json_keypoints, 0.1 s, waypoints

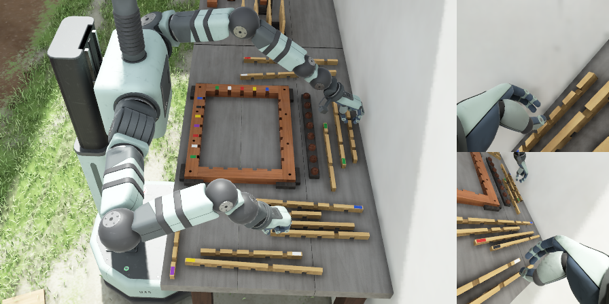R 438 -393 155, 0 2 -100, 90 43 1, 16, tips 13 25 104, 20 54 105, 5 53 105, -9 34 55. L 713 87 74, 16 0 -99, -99 2 -16, 16, tips 13 -26 104, 20 -54 105, 5 -53 105, -8 -34 55. Base. Camera 342 -1006 1160, -2 65 -76, 100 4 1
{"right": {"points": [438.0, -395.0, 274.8, 421.7, -400.4, 154.7, 453.8, -385.0, 154.9], "thumb": [12.8, 25.5, 104.4], "index": [19.6, 53.9, 105.2], "middle": [5.1, 53.5, 105.2], "ring": [-8.6, 34.0, 55.3]}, "left": {"points": [693.7, 87.5, 192.4, 695.3, 87.3, 71.1, 730.4, 86.6, 76.8], "thumb": [12.8, -25.5, 104.3], "index": [19.6, -54.0, 105.2], "middle": [5.2, -53.4, 105.2], "ring": [-8.3, -33.7, 55.3]}, "base": [0.0, 0.0, 0.000]}

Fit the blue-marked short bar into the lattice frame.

{"right": {"points": [436.5, -400.8, 272.8, 418.8, -407.0, 152.7, 453.1, -390.4, 152.9], "thumb": [12.7, 23.9, 104.7], "index": [19.7, 54.9, 105.4], "middle": [5.1, 54.1, 105.4], "ring": [-8.6, 33.5, 55.2]}, "left": {"points": [705.0, 76.1, 170.2, 706.5, 75.8, 48.7, 744.0, 75.0, 55.1], "thumb": [12.7, -23.9, 104.7], "index": [19.7, -54.9, 105.4], "middle": [5.2, -54.0, 105.4], "ring": [-8.2, -33.8, 55.6]}, "base": [0.6, -0.2, 0.000]}
